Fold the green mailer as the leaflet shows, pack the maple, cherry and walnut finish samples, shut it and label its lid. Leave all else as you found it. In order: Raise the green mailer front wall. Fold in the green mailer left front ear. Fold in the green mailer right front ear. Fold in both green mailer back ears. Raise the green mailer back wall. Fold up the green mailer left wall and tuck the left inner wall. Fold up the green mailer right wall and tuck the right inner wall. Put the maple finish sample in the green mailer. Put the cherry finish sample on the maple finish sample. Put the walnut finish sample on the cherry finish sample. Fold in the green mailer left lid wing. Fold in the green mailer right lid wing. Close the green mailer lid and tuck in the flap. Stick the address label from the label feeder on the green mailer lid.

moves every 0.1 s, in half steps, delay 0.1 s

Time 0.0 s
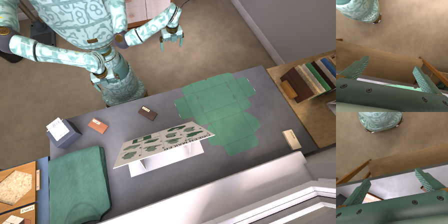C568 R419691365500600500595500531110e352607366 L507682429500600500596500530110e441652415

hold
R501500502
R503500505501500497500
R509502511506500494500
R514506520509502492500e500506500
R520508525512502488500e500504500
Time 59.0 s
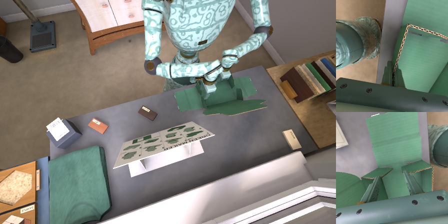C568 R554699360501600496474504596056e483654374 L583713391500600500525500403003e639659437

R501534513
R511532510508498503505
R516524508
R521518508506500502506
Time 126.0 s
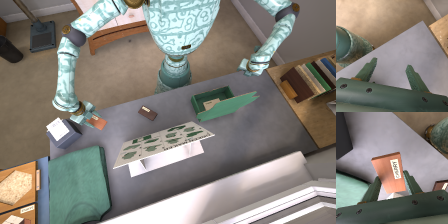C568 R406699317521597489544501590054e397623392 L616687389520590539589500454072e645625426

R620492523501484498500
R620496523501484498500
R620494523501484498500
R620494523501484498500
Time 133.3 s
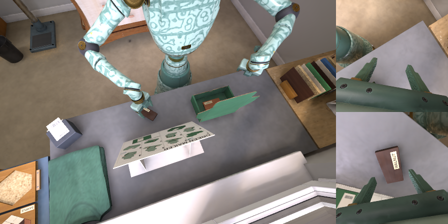C568 R471711335521597488551500586080e407640389 L616687389520590539589500454072e645625427

R500532500
R500522500
hold
hold
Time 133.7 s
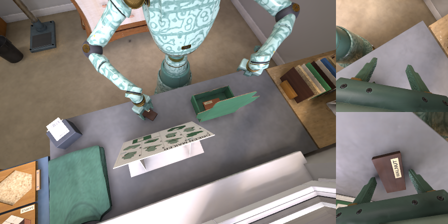C568 R471719335521597488551500586080e409644390 L616687389520590539589500454072e645625427

hold
R500500500500500500460
R500500500500500500460
R500500500500500500460
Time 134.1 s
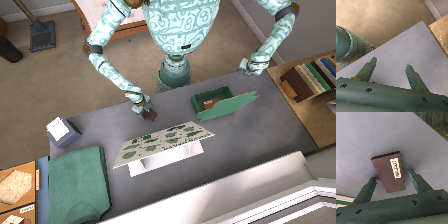C568 R471719336521597487551500586080e409644390 L616687389520590539589500454072e645625427

R498498501500500500460
R499498502500500500490
R500498500500500500490
R500500500500500500490
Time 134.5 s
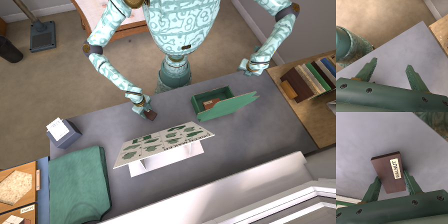C568 R471719336521597488551500586054e409644390 L616687389520590539589500454072e645625427

hold
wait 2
R500472500
R502440501500498500500
R515414505500496500500
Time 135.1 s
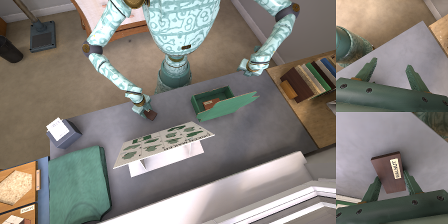C568 R471718336521597488551500586054e409643390 L616687389520590539589500454072e645625427

R534406506500492500500
R568430510502484501500
R602464514502476501500
R619484514500472500500
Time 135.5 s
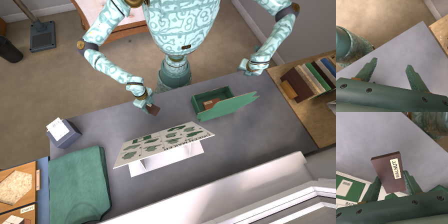C568 R479699337522597489545500589054e409638385 L616687389520590539589500454072e645625427

R620490517500472500500
R620492517500472500500
R620492517501472498500
R620492517501472498500e602526465
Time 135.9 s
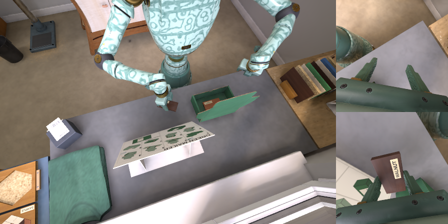C568 R506697340523597494524500597054e428647375 L616687389520590539589500454072e645625426

R620492517498472499500e607520471
R620492517498472499500e608510474
R618490516498472499500e610502480
R618492516501472498500
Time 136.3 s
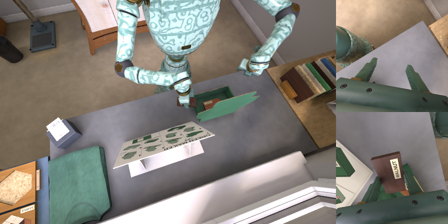C568 R533695344524597500503500600054e451651368 L616687389520590539589500454072e645625426

R618492516501472498500
R618494516498472499500
R610502516498474499500
R580534511499482498500
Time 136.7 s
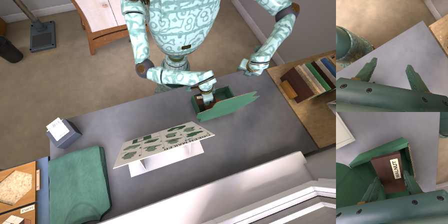C568 R559694348523597505480499598054e478648366 L616687389520590539589500454072e645625427

R546564505499490498500
R516568501
R502558501
R498542499
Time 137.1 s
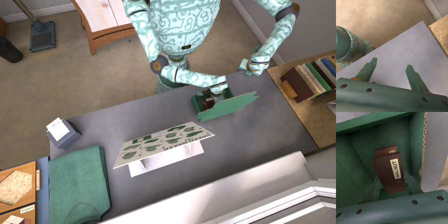C568 R571705350522597508470499596054e491648371 L616687389520590539589500454072e645625427

R496528499
R498514499
hold
hold
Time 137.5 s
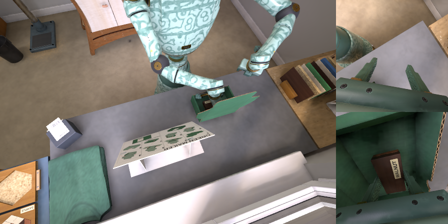C568 R571712350523597507471500596054e492650373 L616687389520590539589500454072e645625427

hold
R498500499500500500512
hold
hold
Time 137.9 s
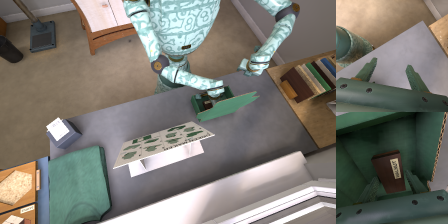C568 R571712350523597507471500596066e492650373 L616687389520590539589500454072e645625427

hold
R499498502500500500506
R499494502
R500494500
R500494500
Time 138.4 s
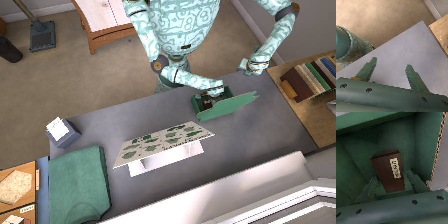C568 R571711350523597507471500596072e492650373 L616687389520590539589500454072e645625427

R499488502
R499478502
R500460500
R500436500
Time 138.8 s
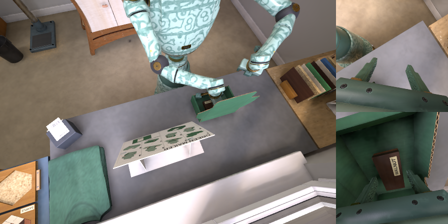C568 R571709350523597507471500596072e491650372 L616687389520590539589500454072e645625427

R499426502
R499434502
R499456502
R500482500
